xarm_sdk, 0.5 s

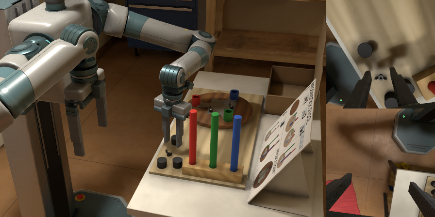R 331 -391 329, 0 0 -100, 2 100 0, 128. L 438 16 64, 0 1 -100, 93 -36 0, 42. Base. Camera 776 -1236 944, -25 83 -50, 96 27 -2
right.set_servo_cartesian([331.0, -390.6, 329.4, 179.7, 0.1, 178.6])
right.set_gripper_position(850)
left.set_servo_cartesian([438.0, 16.5, 64.3, -179.8, -0.3, 69.1])
left.set_gripper_position(276)
base.move(0.0, 0.0, 0.0)

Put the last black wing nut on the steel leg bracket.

right.set_servo_cartesian([331.0, -389.9, 329.6, 179.7, 0.2, 178.6])
left.set_servo_cartesian([426.9, -4.9, 61.7, -179.8, 0.0, 69.5])
